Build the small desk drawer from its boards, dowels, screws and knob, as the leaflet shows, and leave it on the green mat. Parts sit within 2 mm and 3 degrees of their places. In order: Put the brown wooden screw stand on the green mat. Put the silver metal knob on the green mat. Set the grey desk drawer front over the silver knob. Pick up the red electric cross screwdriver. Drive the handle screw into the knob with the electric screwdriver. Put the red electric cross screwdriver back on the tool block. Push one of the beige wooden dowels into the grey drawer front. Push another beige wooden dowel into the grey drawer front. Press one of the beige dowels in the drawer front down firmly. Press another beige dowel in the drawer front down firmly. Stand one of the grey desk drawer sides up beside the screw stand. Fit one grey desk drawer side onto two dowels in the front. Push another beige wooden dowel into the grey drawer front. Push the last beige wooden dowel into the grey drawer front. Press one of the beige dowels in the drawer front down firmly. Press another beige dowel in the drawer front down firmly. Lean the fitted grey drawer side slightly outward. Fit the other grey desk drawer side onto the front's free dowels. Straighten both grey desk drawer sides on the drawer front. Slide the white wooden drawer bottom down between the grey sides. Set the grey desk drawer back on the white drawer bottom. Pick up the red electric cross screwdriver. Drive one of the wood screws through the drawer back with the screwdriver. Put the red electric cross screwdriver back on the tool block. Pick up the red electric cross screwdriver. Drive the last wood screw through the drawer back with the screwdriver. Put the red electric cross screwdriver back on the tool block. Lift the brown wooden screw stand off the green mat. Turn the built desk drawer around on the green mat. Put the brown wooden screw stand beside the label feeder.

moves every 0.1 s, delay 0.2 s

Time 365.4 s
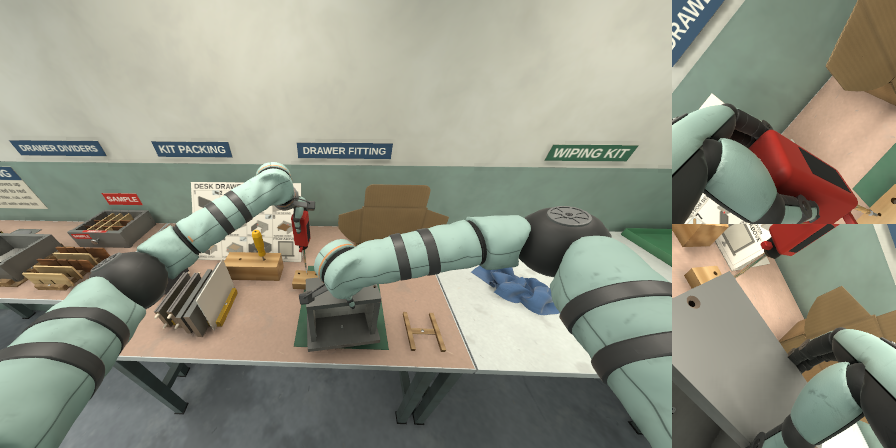C536 R508611335521598501491501600074t509497605i518583606m504584605e573549304 L476597383503600500486500401035t511489604i518441605m503440605e422569306

L501492500
L501497500
hold
hold
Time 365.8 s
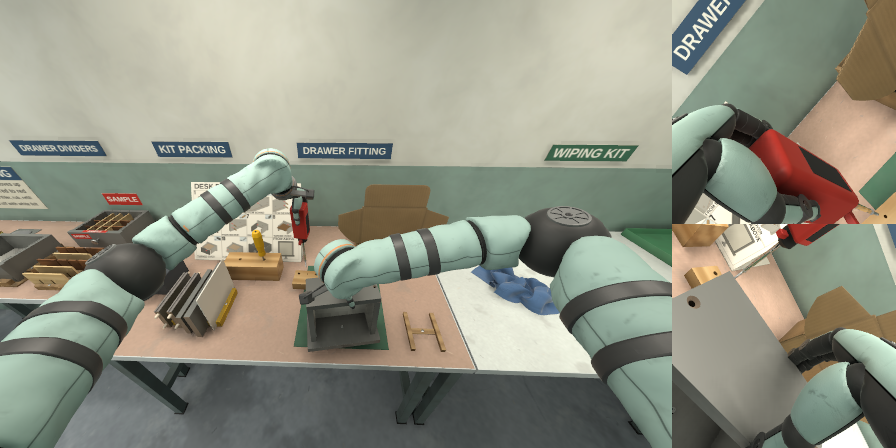C536 R508611335521598501491501600074t509497605i518583606m504584605e573549304 L476591383503600500486500401035t512489604i518441605m504440605e422565307

hold
L502489492e496493500
L503479485
L504470478t507453480
L506463472
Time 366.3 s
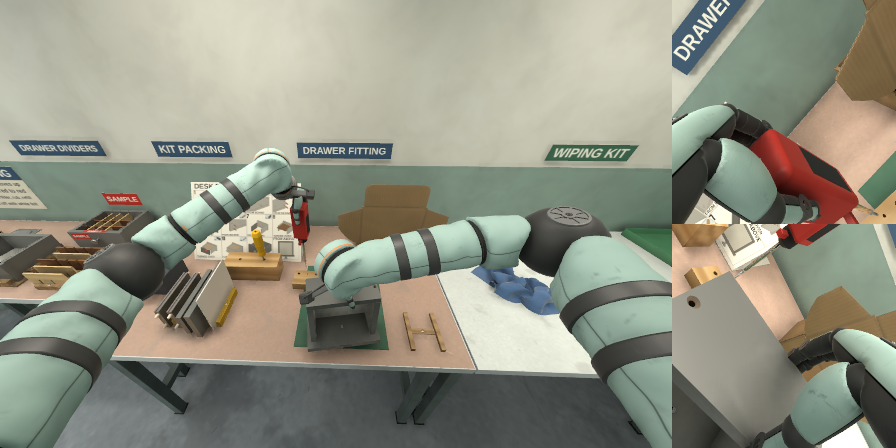C536 R508611335521598501491501600074t509496605i518583606m504584605e573549304 L476589382503600500486500401035t512489604i518441605m504440605e421564307

L506459470
L506459470
L506460469
L507462467
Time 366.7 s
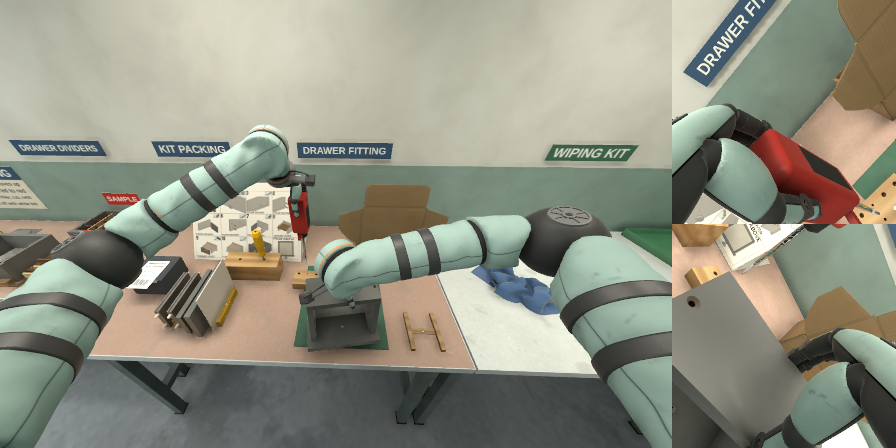C536 R508611335521598501491501600074t509497605i518583606m504584605e573549304 L478575371503600501486501401035t513489604i518441605m504440605e417557306

L507466464
L508471460
L509477457498500500500
L509482455
